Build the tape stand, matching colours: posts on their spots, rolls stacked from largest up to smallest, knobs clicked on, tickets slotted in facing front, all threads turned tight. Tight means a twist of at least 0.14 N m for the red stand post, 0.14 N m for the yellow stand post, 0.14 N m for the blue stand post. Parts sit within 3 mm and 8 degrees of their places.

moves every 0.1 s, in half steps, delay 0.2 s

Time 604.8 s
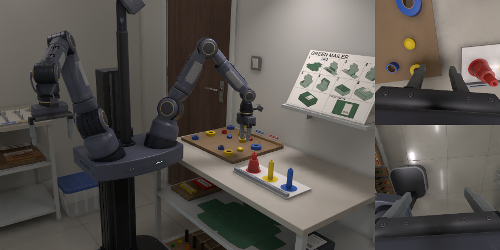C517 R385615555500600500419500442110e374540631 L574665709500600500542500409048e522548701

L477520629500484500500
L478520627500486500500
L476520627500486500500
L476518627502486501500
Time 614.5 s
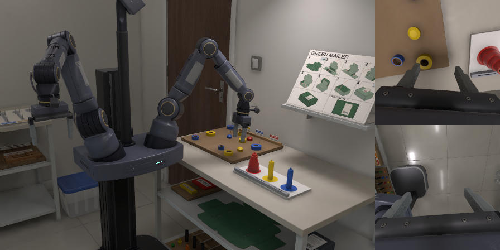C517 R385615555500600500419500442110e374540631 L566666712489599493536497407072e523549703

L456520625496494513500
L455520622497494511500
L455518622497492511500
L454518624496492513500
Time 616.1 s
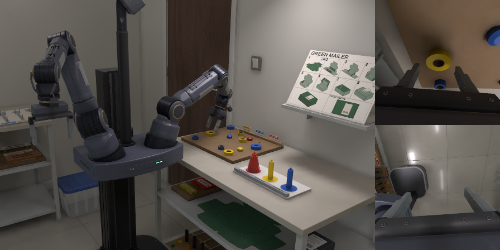C517 R385615555500600500419500442110e374540631 L538680795465591479551500414072e540588742

hold
L499498498
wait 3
L495516494
L492532491
L494538494
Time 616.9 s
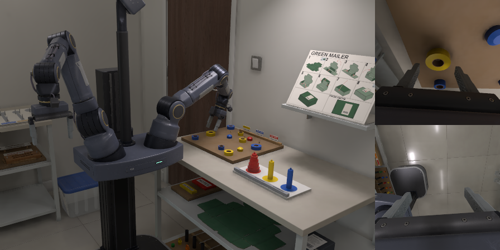C517 R385615555500600500419500442110e374540631 L538680795465591479551500414072e540587741

L497532497500500500477
L498520499
hold
hold
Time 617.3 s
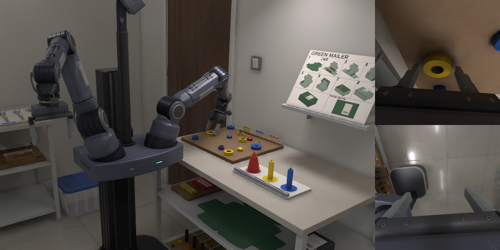C517 R385615555500600500419500442110e374540631 L537686794465591479551500414072e541591742

hold
hold
L499494498
L502468492
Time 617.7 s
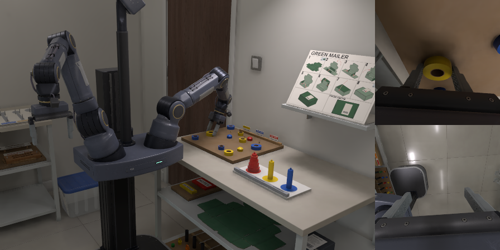C517 R385615555500600500419500442110e374540631 L537687794465591479551500414057e541591742

L507442483500500500490
L518436455
L529448425500502500500
L542462396500506500500
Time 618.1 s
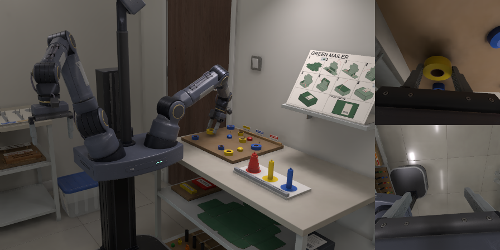C517 R385615555500600500419500442110e374540631 L538682792465592479551500414057e541587740

L547474380500510500500
L551482373500510500500
L550482375500510500500
L550480375498510499500
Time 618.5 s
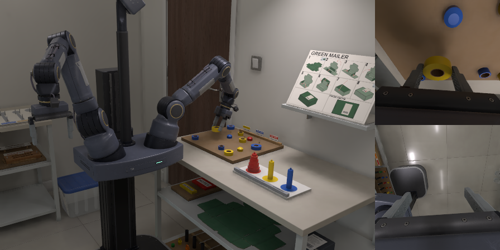C517 R385615555500600500419500442110e374540631 L545674773465592481547500412056e541573726

L550480375498510499500
L552480371500512500500
L550482375500512500500
L554482372500510500500
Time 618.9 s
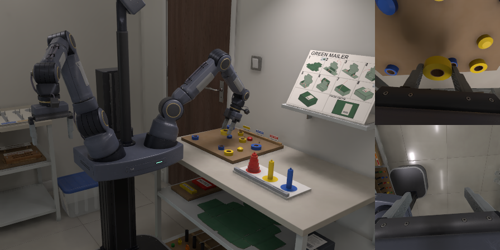C517 R385615555500600500419500442110e374540631 L556670747464592484541500409056e539564713

L550482375498510499500
L550482375498510499500
L551482373498510499500
L552482371500510500500
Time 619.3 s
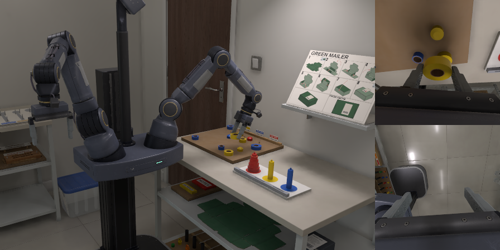C517 R385615555500600500419500442110e374540631 L566667721462592487533500406056e537560703

L550482375500510500500
L551482373500512500500
L551484373498512499500
L550488375498510499500
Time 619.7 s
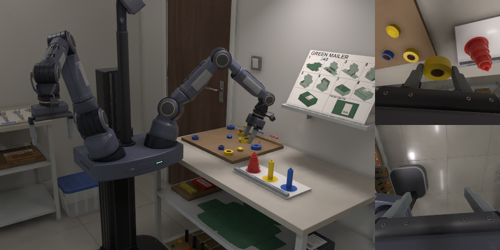C517 R385615555500600500419500442110e374540631 L577663694461592490526500404056e539560694

L551492373498510499500
L551500373500510500500
L547508379500508500500
L539512401
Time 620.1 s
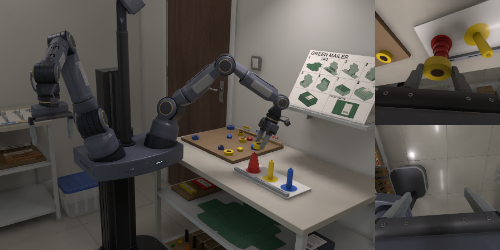C517 R385615555500600500419500442110e374540631 L587661668460592493519500402056e544567683

L528512427498502499500
L516508461
hold
hold
